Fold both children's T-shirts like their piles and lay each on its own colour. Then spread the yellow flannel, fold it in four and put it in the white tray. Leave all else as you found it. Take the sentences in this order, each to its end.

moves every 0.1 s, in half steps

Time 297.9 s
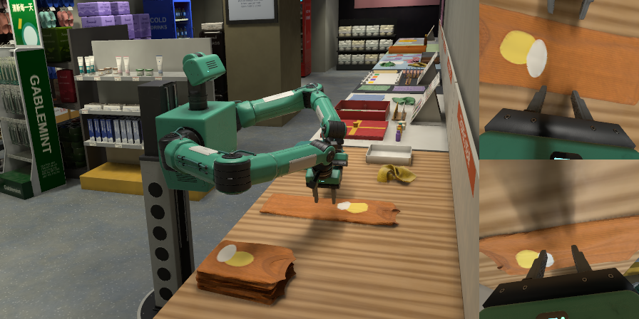C517 R565662648513593534405501533049e487604569 L577662685488593466406500534050e574594795

hold
hold
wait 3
L497498499
hold
hold
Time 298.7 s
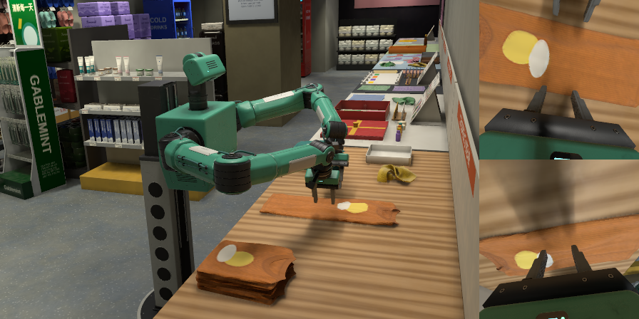C517 R565662648512593535406500533049e488604569 L577662685488593466406500533050e574594794

hold
R498504501 L497504499
R498510501 L497512497
R500518500 L496518495
R500524500 L496522495
R498528501 L497524493
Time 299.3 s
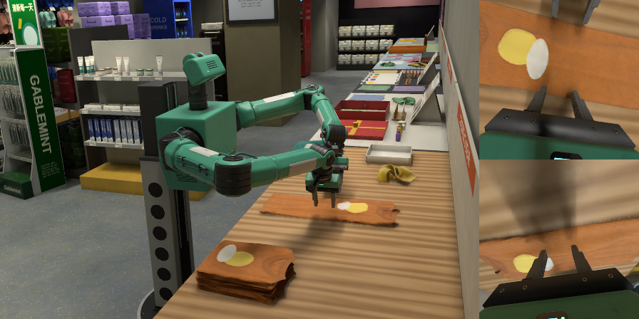C517 R565666648512593535406500533049e488606569 L577666683488593466406500533050e575595793

R498528501e506504504 L497524493
R498526501e506504504 L496524495
R499524503e509512505 L496524495
R499520503e505514502 L498518494
R498514501498502501500 L498514494
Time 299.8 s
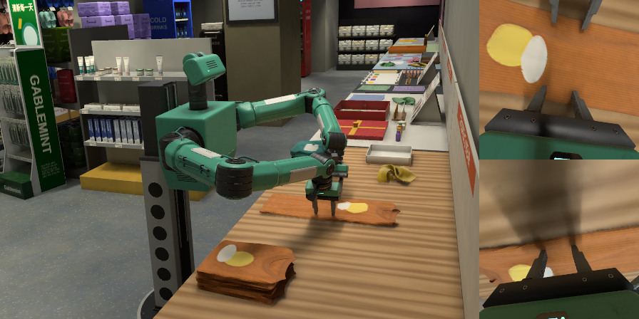C517 R565673649512593535406500533049e489608569 L576672682488593466406500533050e576598790

R497508499 L497508499
R498500501
hold
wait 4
R500498500
hold
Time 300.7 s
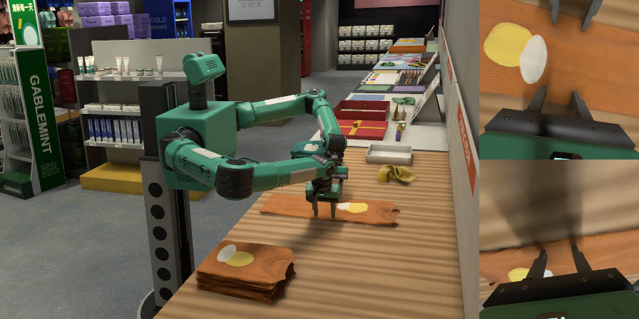C517 R565675648512593534406500534049e489608569 L576674681488593466406500533050e576599790

hold
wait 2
R498500501 L498500501
R499502503 L497502499
R499504503 L497504499
R499506503 L497504499
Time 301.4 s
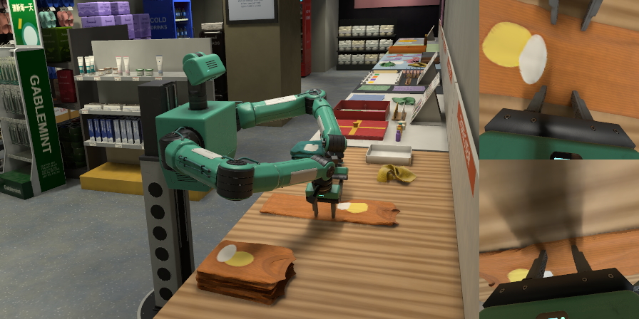C517 R565676648512593534406500534049e489609570 L576675681488593466406500533050e576599789

R499506503 L497504499
R500506504
R500506504
R499506503 L497506499
hold
L498504501
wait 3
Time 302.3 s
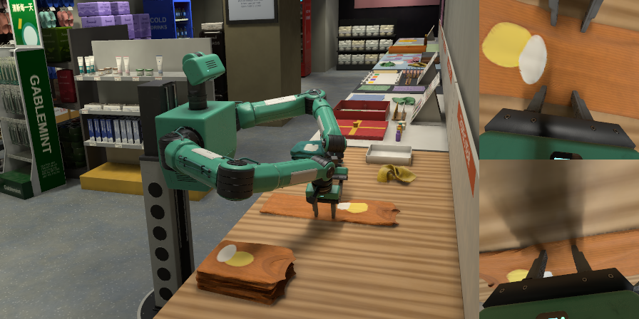C517 R565676649512593534406500534049e490609570 L576675681488593466406500533050e576600789

R499506503500500500490 L498504501500500500490
R499506503500500500490 L498504501500500500490
R499506503500500500490 L498506501500500500490
R498506501500500500497
L498504501
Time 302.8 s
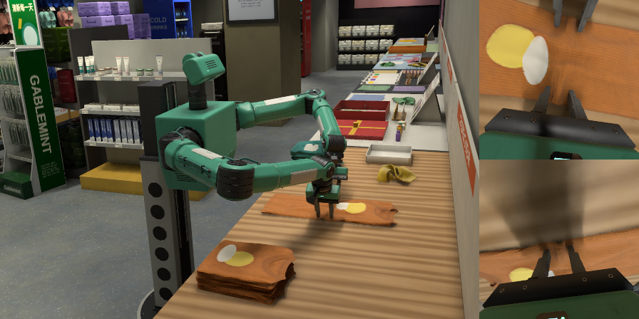C517 R565676649512593534406500534036e490609570 L576675681488593465406501533035e576600789

hold
hold
L498506501
hold
L498506501500500500503
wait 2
L498506501503500501497
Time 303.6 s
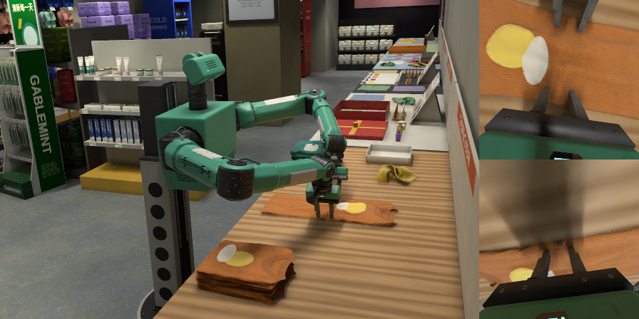C517 R565676649512593534406500534037e490609570 L576675681488593465406500533037e576600789

hold
L498506501500502500500
hold
L498506501500500500500
R498506501500500500490 L498506501500500500490
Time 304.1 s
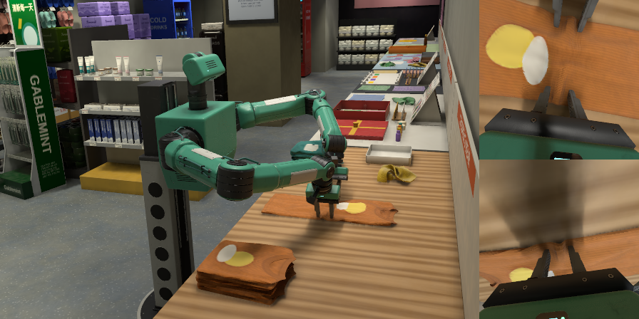C517 R565676649512593534406500534037e490609570 L576675681488593466406500533027e576600789

R498508501500500500490
R498506501500500500491 L498504501500500500497
hold
L498506501
R498508501
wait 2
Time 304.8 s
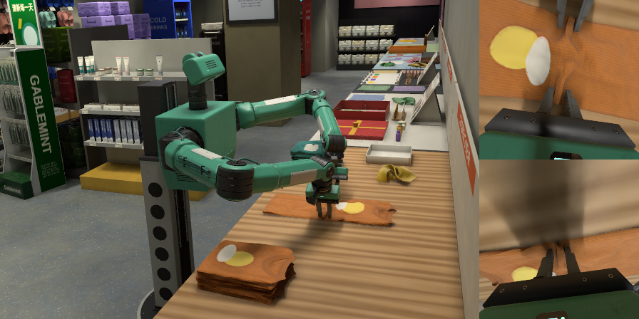C517 R565676649512593534406500534023e489609570 L576675681488593465406501533023e576600789

R498508501500500500490 L498506501503500501490
R498506501
R498506501500500500497 L498506501500500500500
L498506501500500500497
hold
